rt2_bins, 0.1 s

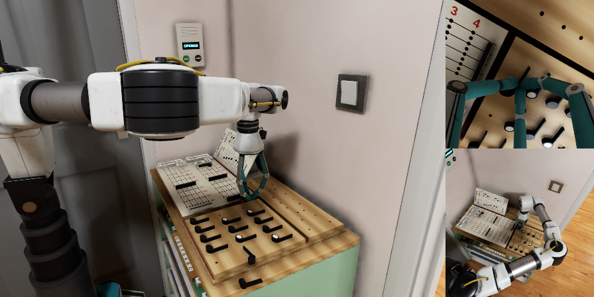R 588 -219 845, 0 0 -100, 3 -100 0, 0, tips 0 -8 199, 4 3 199, -4 3 198. Base. Camera 280 -841 1249, 33 88 -34, 93 -37 -5

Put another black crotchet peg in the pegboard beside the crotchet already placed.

0 126 138 129 127 129 105 238 128 128 128 128 128 128 128 128 128 128 128 128
